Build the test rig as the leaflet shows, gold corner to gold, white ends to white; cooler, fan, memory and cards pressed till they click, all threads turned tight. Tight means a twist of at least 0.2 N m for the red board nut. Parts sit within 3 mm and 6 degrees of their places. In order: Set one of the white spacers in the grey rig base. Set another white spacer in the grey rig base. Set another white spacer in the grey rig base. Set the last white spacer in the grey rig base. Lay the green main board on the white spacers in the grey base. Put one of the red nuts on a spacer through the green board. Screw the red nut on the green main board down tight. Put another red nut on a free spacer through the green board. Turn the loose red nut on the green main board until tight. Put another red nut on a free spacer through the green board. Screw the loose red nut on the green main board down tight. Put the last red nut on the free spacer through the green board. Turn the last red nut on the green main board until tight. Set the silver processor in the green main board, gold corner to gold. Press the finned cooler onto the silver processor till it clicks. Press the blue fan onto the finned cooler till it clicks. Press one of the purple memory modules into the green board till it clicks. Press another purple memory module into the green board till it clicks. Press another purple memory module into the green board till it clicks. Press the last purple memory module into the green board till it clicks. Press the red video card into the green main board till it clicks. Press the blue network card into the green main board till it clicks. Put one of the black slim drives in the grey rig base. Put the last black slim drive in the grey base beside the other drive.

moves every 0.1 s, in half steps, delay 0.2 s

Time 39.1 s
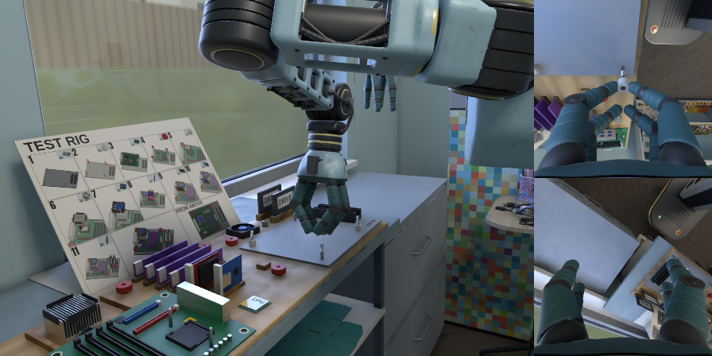C513 R573519540500600500500500400111t519434631i519566631m481566631r481434631e648477536 L520564433487597480584500446011t518514631i519487631m481491630r481509630e496483380

L500514496
L500514496
L499514498
L499514498
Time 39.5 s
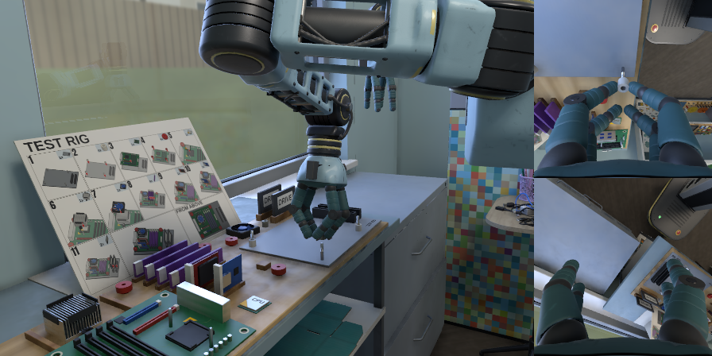C513 R573519540500600500500500400111t519434631i519566631m481566631r481434631e648477536 L520567432487597479584500446011t518514631i519487631m481491630r481509630e496485380

L499514498
L501514497
L501514497
L501514497
